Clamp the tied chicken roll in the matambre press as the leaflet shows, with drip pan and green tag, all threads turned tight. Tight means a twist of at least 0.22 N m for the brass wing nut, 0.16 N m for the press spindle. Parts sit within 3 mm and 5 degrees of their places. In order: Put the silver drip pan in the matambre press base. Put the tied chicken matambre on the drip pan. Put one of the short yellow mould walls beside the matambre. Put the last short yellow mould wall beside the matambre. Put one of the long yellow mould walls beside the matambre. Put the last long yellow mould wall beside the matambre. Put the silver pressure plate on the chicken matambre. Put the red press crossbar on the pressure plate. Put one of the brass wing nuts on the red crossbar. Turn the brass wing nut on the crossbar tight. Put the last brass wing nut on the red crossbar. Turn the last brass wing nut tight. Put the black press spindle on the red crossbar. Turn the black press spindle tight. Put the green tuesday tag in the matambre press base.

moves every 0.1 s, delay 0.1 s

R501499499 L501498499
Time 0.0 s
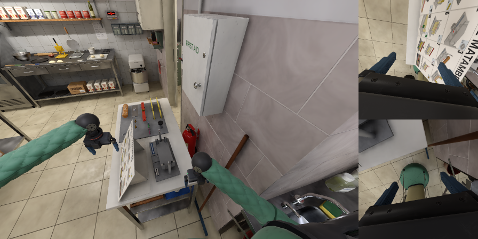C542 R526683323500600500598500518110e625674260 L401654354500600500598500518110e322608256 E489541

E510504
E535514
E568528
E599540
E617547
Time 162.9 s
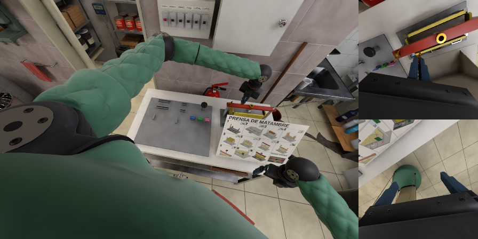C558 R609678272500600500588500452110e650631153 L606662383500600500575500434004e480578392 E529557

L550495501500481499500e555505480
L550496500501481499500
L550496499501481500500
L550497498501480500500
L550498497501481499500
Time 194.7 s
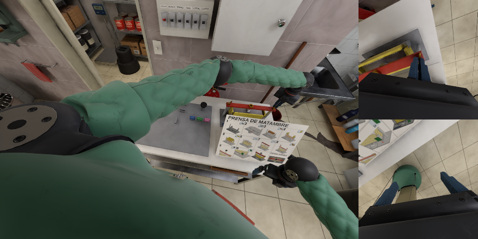C558 R608678272500600500588500452110e648631153 L658672380498600501564502423004e536585359 E529557

L495498499500558501500e511502489
L495498499500559501500e511501490
L495498499500558501500e510502490
L495498500500558501500e510503489
L495498500500558501500e510503489
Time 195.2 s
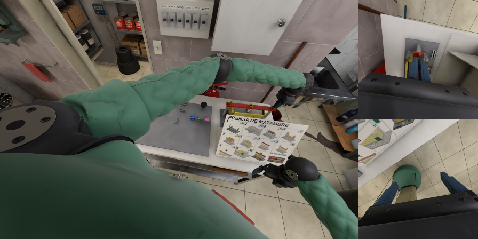C558 R608678272500600500588500452110e648632154 L659671380501600502467502406004e535583361 E529557

L495498501501558501500e510502490
L496498501501558501500e510503489
L496498501501558501500e511505488
L496498501501557500500e511503490
L497498501501556500500e511503489
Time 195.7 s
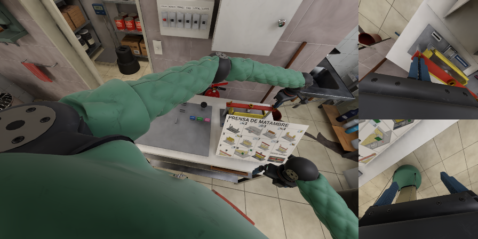C558 R608678273500600500588500452110e648632154 L659672380502600501402502481004e535583361 E529557

L497498501501556500500
L497498501500555500500
L498498501500555499500e512503488
L498498501500556499500
L498498500500548499500
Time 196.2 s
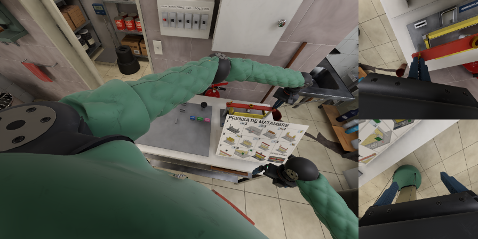C558 R608678273500600500588500452110e649632154 L658672380502600499431502572004e535583361 E529557

L498498500500528500500
L499498500500511500500
hold
hold
L499498500500500499540
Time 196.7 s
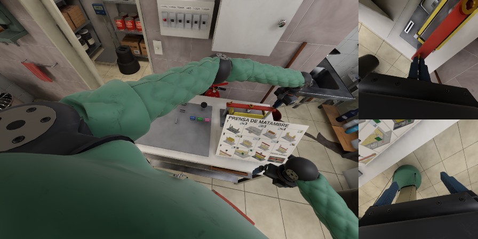C558 R608678273500600500588500452110e649632154 L658672380501600498470502595004e536584361 E529557

L499498500500500499540
L499498500500499499540
L498498498500499500523
hold
hold
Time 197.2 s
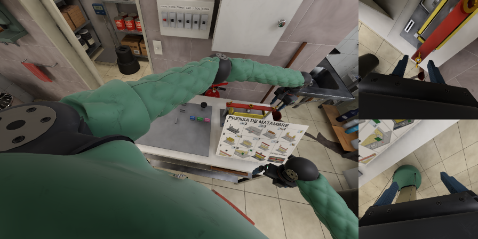C558 R608678272500600500588500452110e648632154 L658672380501600498469503595050e536584361 E529557

L498498500500494500500
L498498500500475500500e511501489
L498498499501457500500
L498497500501449500500
L498499499500448500500e510505489
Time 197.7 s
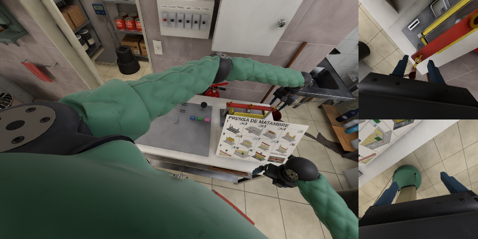C558 R608678272500600500588500452110e649632154 L658672380502600499441502580050e535583361 E529557

L498499500500447500500
L498497500500448500500
L498498499500448500500e511505488
L498498499501448500500
L498498499501447500500
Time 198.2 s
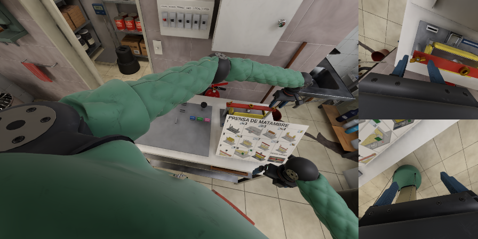C558 R608678272500600500588500452110e649632154 L658672380502600500400502499050e535583361 E529557

L498498499500447500500e513504487
L498498500500448500500
L498497500500448500500
L497499499500447500500e513506486
L497498500500453500500
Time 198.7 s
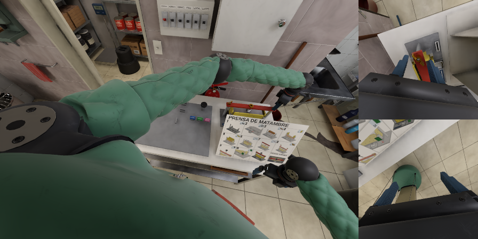C558 R608677272500600500588500452110e649631154 L658671380500600502442502418050e536584360 E529557

L498497500500473500500
hold
hold
L498498499500500500494
hold
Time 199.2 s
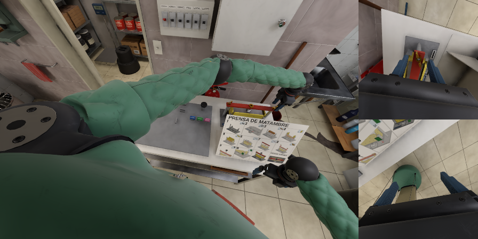C558 R608677272500600500588500452110e649631154 L658672380499600502482502402050e536584360 E529557

hold
L498498499501501500494
hold
L498498499500500500494
hold
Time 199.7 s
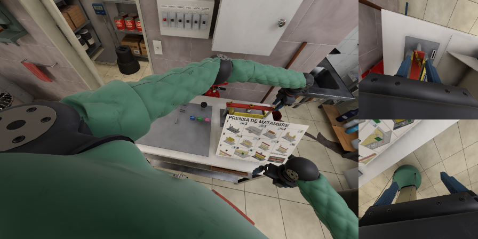C558 R608677272500600500588500452110e649631154 L658672380499600503482502402039e536584360 E529557

L498498499500500499494
hold
L498498500500500500494
hold
L498498499500500500494
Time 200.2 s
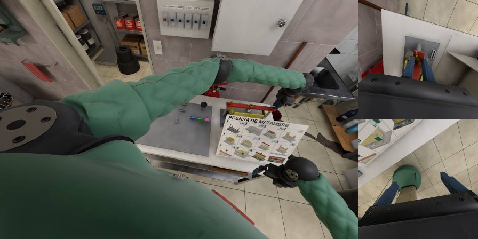C558 R608677272500600500588500452110e649632154 L658672380499600502482502402021e536584360 E529557

hold
L498497500500500500495
hold
L498498499500500500497
hold
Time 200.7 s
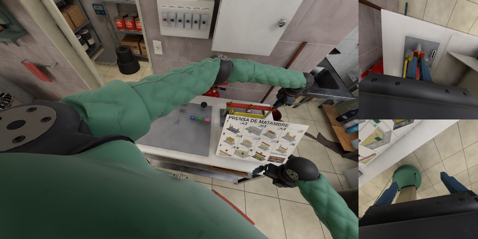C558 R608677272500600500588500452110e649632154 L658671380499600502482502402009e536584360 E529557

L497498500500500500497
hold
hold
L497498500501500500504
L498498500501516500500
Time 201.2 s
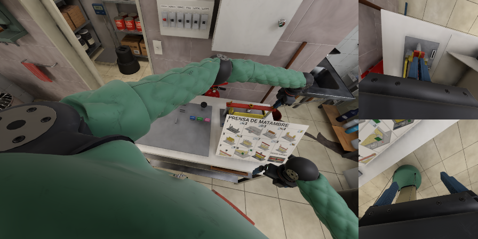C558 R608677273500600500588500452110e648632154 L658671380499600502482501402004e536584360 E529557

L498498500500537500500e510501489
L498498499500551500500
L498498499500554499500
L498498499500557499500e508502492
L498498499500557500500
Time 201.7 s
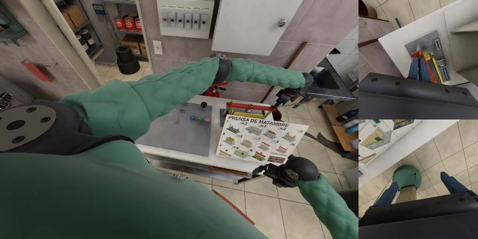C558 R608678272500600500588500452110e648632154 L658672380501600502420502439004e535584361 E529557

L498498499500555500500
L498498498500555500500e510504489
L497498498500548500500
L497498498500538500500
L497498498500532500500
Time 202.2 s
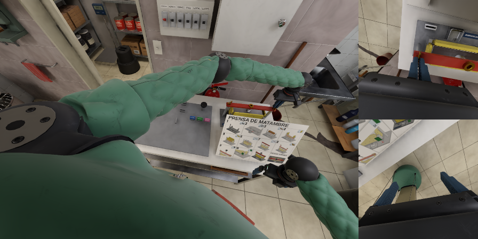C558 R608678272500600500588500452110e648631154 L658672380502600500404502527004e535583361 E529557

L497498498500531500500e511502488
L497498498500530500500
L497498498500530500500
L497498498500523500504
hold
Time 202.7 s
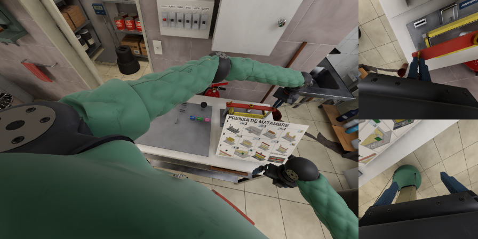C558 R608677272500600500588500452110e648632154 L658672380502600499429502570006e535583361 E529557

L497498498500505501504
hold
hold
hold
L497498498500501500517
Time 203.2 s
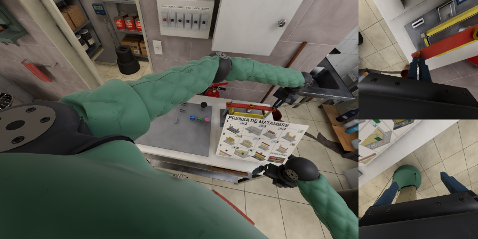C558 R608677272500600500588500452110e648632154 L659672380502600499432502574007e535583361 E529557

hold
hold
hold
L498496499
L497487500
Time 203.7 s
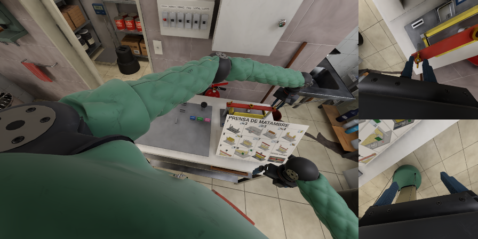C558 R608677272500600500588500452110e649631154 L659672380502600499433502574024e535583361 E529557

L492480502500498500500
L480481506500495500500e490492511
L467487512500491500500e479495519
L457493517500487500500e469498524
L452499518499485500500e464502524
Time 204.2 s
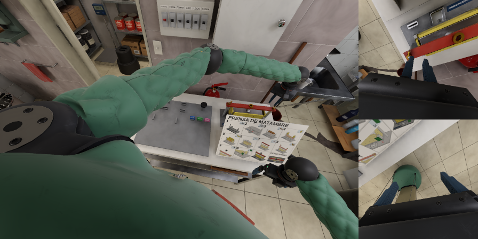C558 R608678273500600500588500452110e648632154 L649665384502600500427501568024e527579370 E529557

L449503518499485500500e463503523
L448504518500485501500e461503521
L447506518500484501500e460505519
L448507517500484500500e461506517
L447507517500484500500e460506515
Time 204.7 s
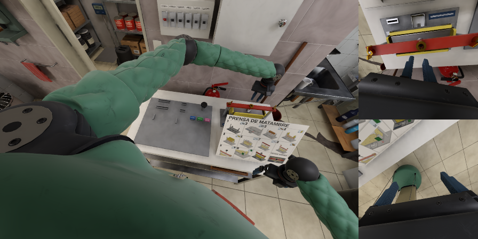C558 R609678272500600500588500452110e649631153 L624668393501600500411501545024e503578384 E529557

L448508516499485501500e461507512
L446509517499484501500e461507511
L447510516500484501500e461507509
L447510515500485501500e461505508
L448511514499485500500e462504507
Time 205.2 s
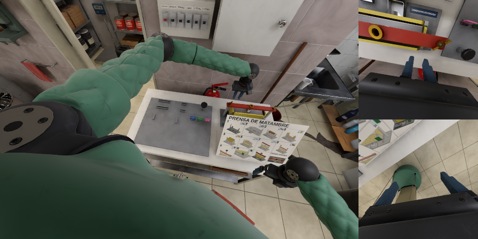C558 R609678272500600500588500452110e650631153 L598673402501600501402501518024e478579392 E529557

L448512513500485500500
L446512513500484501500
L448513510499485501500
L448513510499485500500
L451513507500486500500e464505499
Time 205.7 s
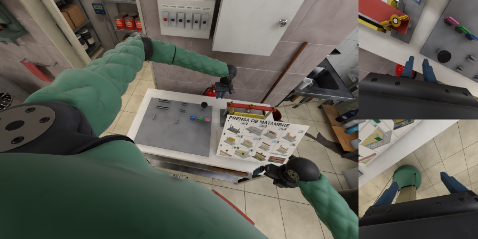C558 R609677272500600500588500452110e650631153 L571680408500600500400500490024e455580395 E529557

L454513503500487500500e469504498
L461513498500489501500
L467512494500491501500
L479509490500494500500
L487507489
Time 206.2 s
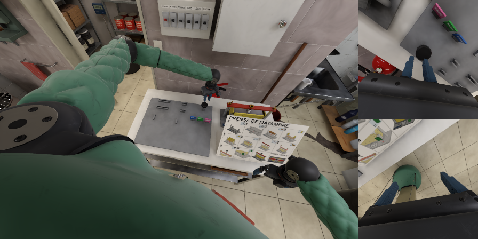C558 R610678272500600500588500452110e650631153 L552687409500600500405500470024e437583394 E529557

L494504492500499500500
hold
L499498499
hold
L498498500500500500540
hold
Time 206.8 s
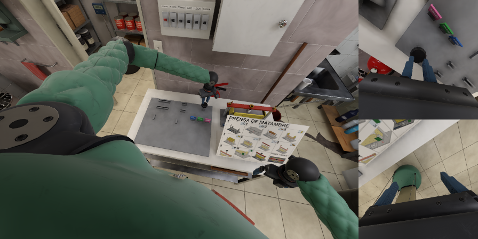C558 R610678272500600500588500452110e650631153 L549689406500600500405500469024e433584394 E529557

hold
L499499499
hold
hold
L499501499
L499507499
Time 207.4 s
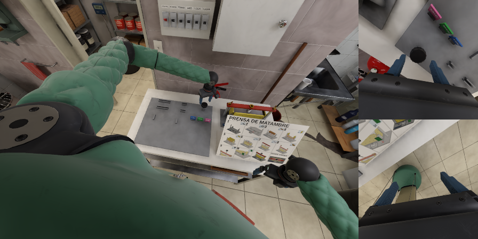C558 R610678272500600500588500452110e650631153 L549689406500600500405500469064e433584394 E529557

L500514499
L499519499500499499500
L499519499
L498517500e510509499
L499511500500500500500
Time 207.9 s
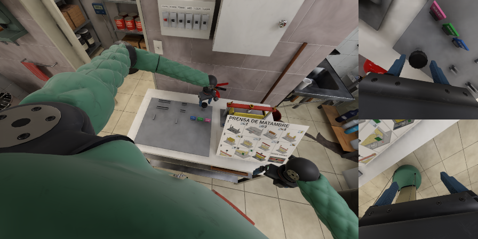C558 R610678272500600500588500452110e650631153 L549697406500600500405500468064e435588393 E529557

L498505500
hold
hold
hold
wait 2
L500499500
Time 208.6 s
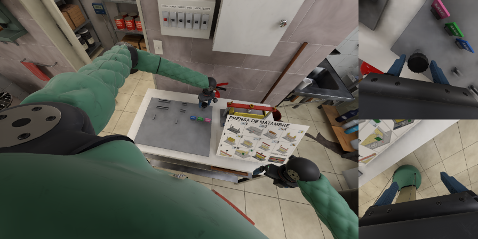C558 R610677272500600500588500452110e650631153 L549700406500600500405500468064e436589393 E529557

hold
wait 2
L499499499500500500460
L499499499500500500460
L499499499500500500460
L499498500500500500460
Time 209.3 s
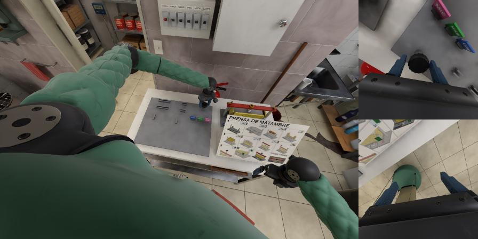C558 R610677272500600500588500452110e650631153 L550700406500600500405500468049e437589393 E529557

L499498500500500500490
L499498500500500500490
L499496499500500500490
L498488499
L498479500
L499473500
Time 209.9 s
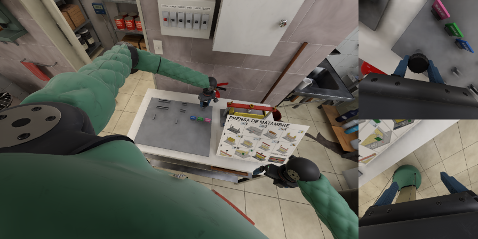C558 R609677272500600500588500452110e650631153 L550698406500600500405500468047e436588393 E529557

L502471499500499500500
L511470498500495500500
L521470497500491500500e519491504
L532470496500487500500e530492504
L538471495500485500500e536495503
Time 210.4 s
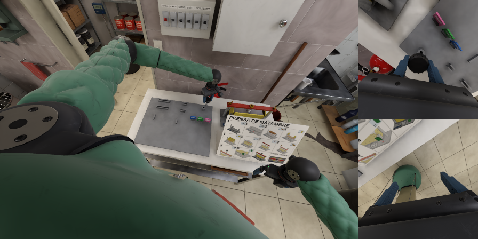C558 R610677272500600500588500452110e651631153 L555684405500600500408500462047e438582395 E529557

L545470493500483500500e541497502
L545472493500482500500e544497501
L545474492500482500500
L545475492500481499500
L544477492501482499500
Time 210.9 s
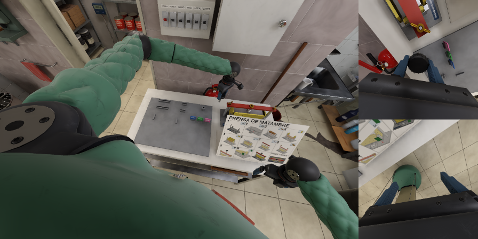C558 R609678272500600500588500452110e650631153 L577670402500600499424499436047e455579395 E529557

L546477491500481499500e549497495
L545479490500481500500
L545480488500482500500
L544482487501482500500
L543482486501482500500
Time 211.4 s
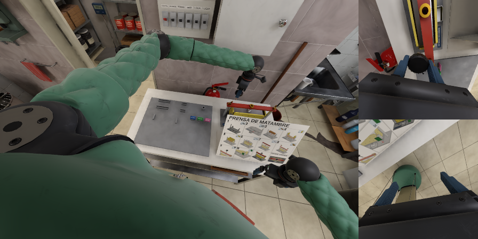C558 R609677272500600500588500452110e650631153 L601659397500600499449499414047e477577393 E529557

L541485483500483500500e547500485
L535488482500485499500e541499486
L526493479500488499500
L516499479500491499500
L507507486
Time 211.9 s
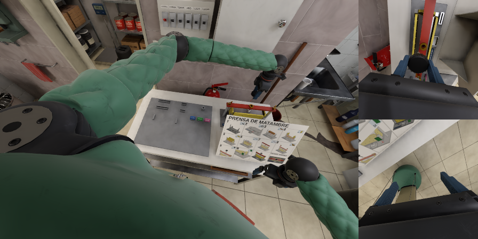C558 R608678272500600500588500452110e649631153 L621654389500600500476500403047e495577388 E529557

L501510494500499500500
L498507498
hold
hold
hold
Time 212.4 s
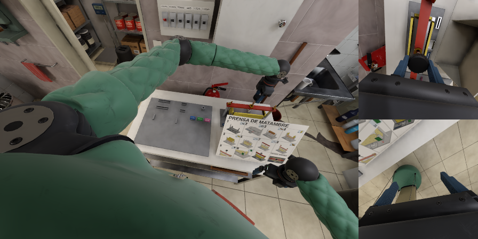C558 R609678272500600500588500452110e649631153 L623658385500600500480500402047e498579386 E529557

hold
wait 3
L497502500
L497506500
L498507500
L499506500
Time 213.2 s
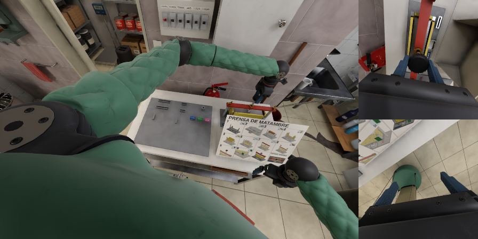C558 R609678272500600500588500452110e649631153 L623659385500600500480499402047e498580386 E529557

L498505500
L498505500
L498504500501499499500
L498505499
L498502499500500500500
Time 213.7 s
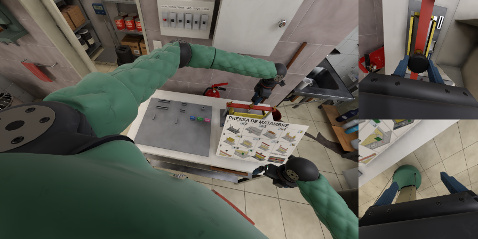C558 R609678272500600500588500452110e649631153 L623663386501600500480500402047e497582385 E529557

L498500499
hold
hold
hold
L497498499500504501500
L497498499500522501500e509497497
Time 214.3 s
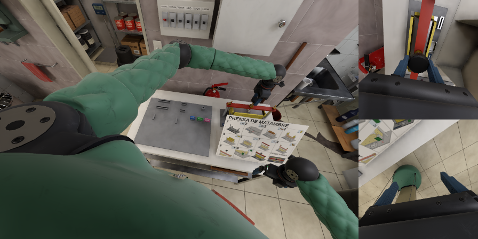C558 R609678272500600500588500452110e649631154 L623664386501600500480501402047e498583385 E529557

L497498499500543501500
L497498499500554501500e510495497
L497498500500557501500
L497498499500556501500e509495497
L497498499500556501500
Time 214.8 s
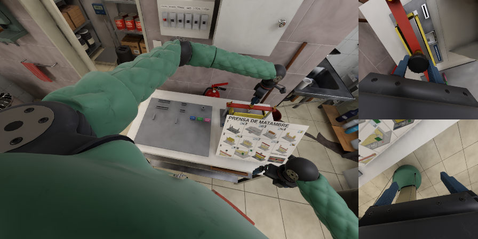C558 R608678272500600500588500452110e649631153 L623664385501600500421501438047e498580385 E529557

L497498499500556501500
L497498500501556501500e511498496
L497498500501557501500
L497498500501557500500e510496497
L497498500501557500500
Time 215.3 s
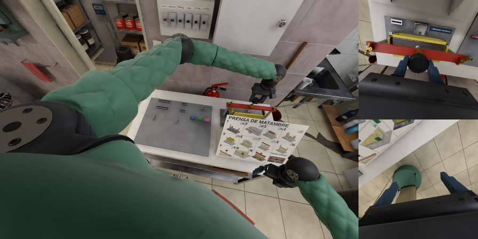C558 R608678272500600500588500452110e649631153 L623664385500600500406500533047e499577386 E529557

L497498500501557500500e510497497
L497498500501556500500
L497498500501553500500e510497497
L497498500501535500500
L497498500501515500500
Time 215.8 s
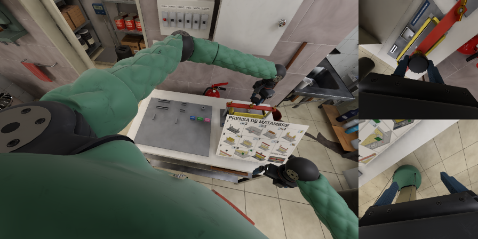C558 R608677272500600500588500452110e649631154 L623664385500600500475500597047e500574386 E529557

hold
hold
L497498500501500500510
hold
hold
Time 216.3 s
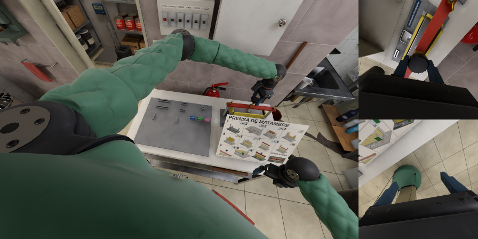C558 R608677272500600500588500452110e649631154 L623664385500600500488500599047e500573386 E529557

hold
L499498499500496500500
L499499499500478500500
L499499499500459500500
L499499499500449500500e508508495
